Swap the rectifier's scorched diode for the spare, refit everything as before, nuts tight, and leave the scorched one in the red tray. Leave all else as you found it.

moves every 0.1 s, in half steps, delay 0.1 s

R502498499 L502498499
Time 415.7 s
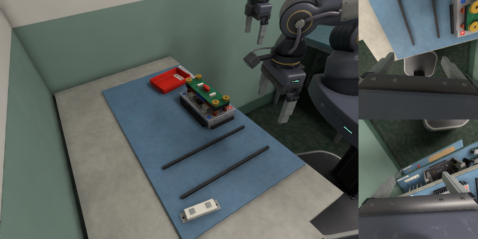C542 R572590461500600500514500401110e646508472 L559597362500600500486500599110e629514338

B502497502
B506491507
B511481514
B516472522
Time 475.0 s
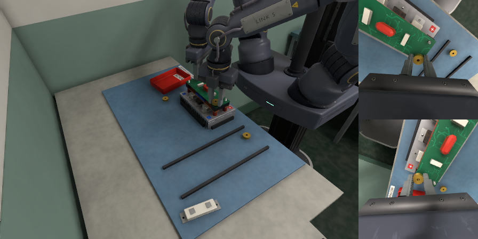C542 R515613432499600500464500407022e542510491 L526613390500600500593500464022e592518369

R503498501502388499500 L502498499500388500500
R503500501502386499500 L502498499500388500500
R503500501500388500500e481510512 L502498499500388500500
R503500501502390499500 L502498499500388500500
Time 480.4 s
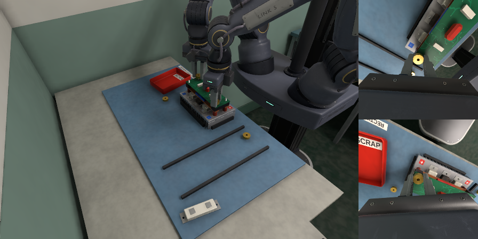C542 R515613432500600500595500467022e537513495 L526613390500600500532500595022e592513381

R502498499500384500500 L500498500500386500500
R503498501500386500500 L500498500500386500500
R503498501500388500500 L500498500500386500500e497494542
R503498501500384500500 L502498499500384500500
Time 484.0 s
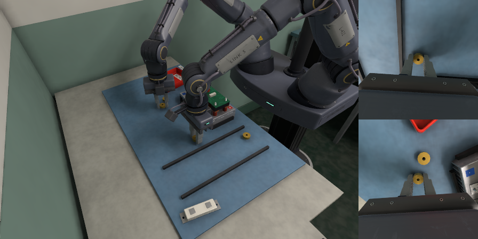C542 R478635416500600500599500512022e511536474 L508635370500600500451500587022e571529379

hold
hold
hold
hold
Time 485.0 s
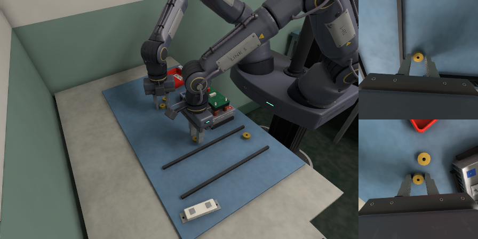C542 R478635416500600500599500512031e511536475 L508630371500600500454500589031e574526379

L523422577500582500500
L529430587500596500500
L529436594500602500500
L530444596499602498500
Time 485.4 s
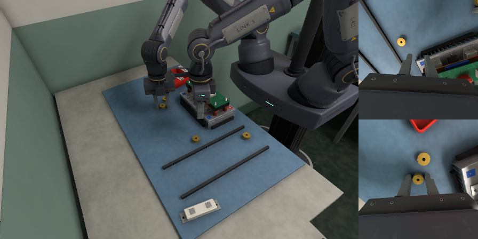C542 R478635416500600500599500512031e511536475 L513614388499600500517500599028e584518381

L530452596499604498500
L527464588500598500500
L520484565500572500500
L514502542500546500500
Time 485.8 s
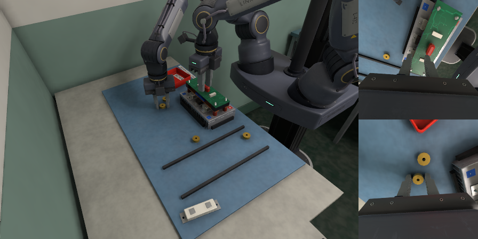C542 R478635416500600500599500512031e511536474 L519605408499600500580501561028e587515383

L507506519502520499500
hold
L502498499500500500500
hold
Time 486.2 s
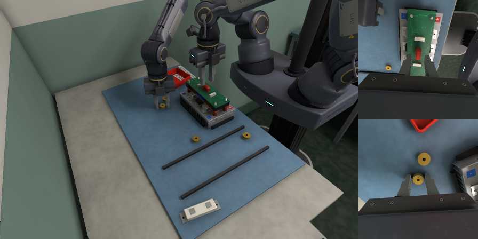C542 R478635416500600500599500512031e511536474 L520606411500600500587500549028e587516383

L503500501
L503510501
L504520499
L504528499
L502532499
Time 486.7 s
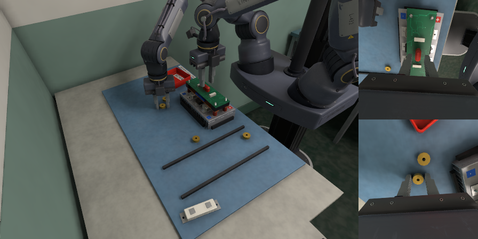C542 R478635416500600500599500512031e511536474 L520609411500600500587500549028e585517383

L500522500
L502512499
hold
hold
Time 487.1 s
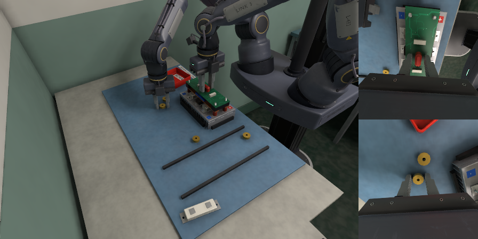C542 R478635416500600500599500512031e511536474 L520614411500600500587500549028e584518383

L502498499500500500472
hold
hold
hold
hold
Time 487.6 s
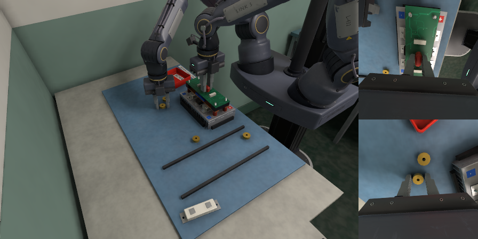C542 R478635416500600500599500512031e511536474 L520613411500600500587500549013e584518383

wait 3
L503488501
L503476501
L503464501
L502462495500496500500
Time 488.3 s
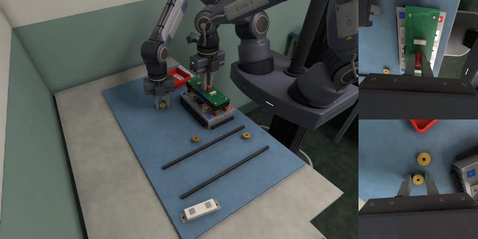C542 R478635416500600500599500512031e511536474 L520610411500600500587500549013e585516383

L503466469500476500500
R502496499 L508478437500452500500
R502482499 L510492408500430500500
R504464500500502500500 L511504389500416500500
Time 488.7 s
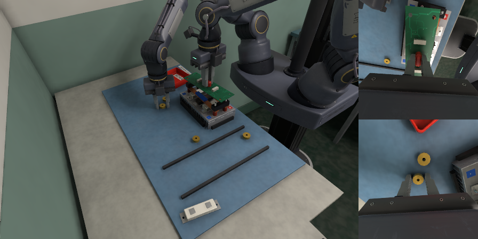C542 R478635416500600500599500512031e511536475 L521604402500600500572500569013e591514380

R517444506500516500500 L512516384500410500500
R535428514501536502500 L512524384500410500500
R558422523501558502500 L511534389500414500500
R577428533500576500500 L510542391498418501500e486512486
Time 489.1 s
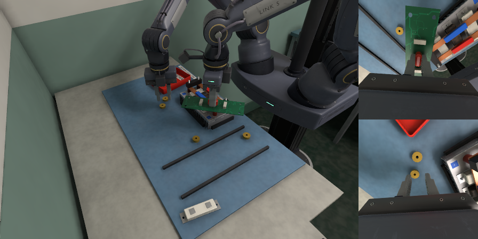C542 R483622418499600500600501493031e520525479 L523609377500600500513500599013e593515375

R587438538500590500500 L510558398498422501500e473518485
R588452540500592500500 L509566415500432500500e467526480
R584472535499586498500 L505568440500452500500
R576490531499578498500 L504562464498472501500
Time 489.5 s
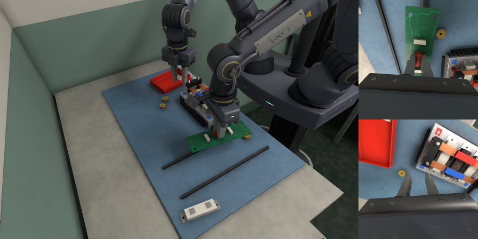C542 R499611425499600500580501440031e532515486 L524620358500600500463500593013e588518372

R549508522500552500500 L503540486
R523518510500524500500 L503518497
R508514505 L500506500500500500500
hold
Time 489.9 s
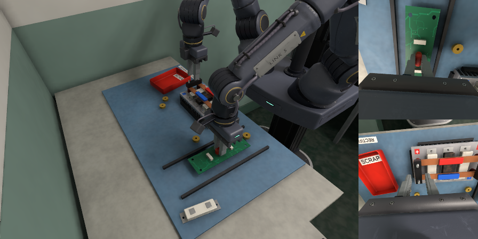C542 R510612430500600500549500413031e540511489 L525630353500600500451500587013e583523370

L501498502
hold
R502500499 L503500501
R502508499 L503510501501500502500
R502516499 L503518501
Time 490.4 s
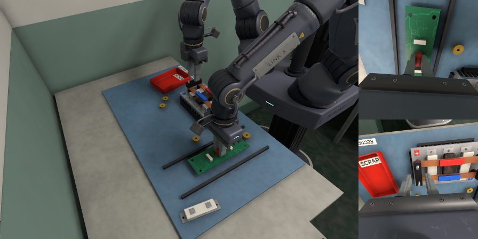C542 R510613430500600500549500413031e539512489 L524631353500600500451500587013e583523370

R503522501 L501516502
R503524501 L501510502500500500515
R503518501 L502504499
R501510502
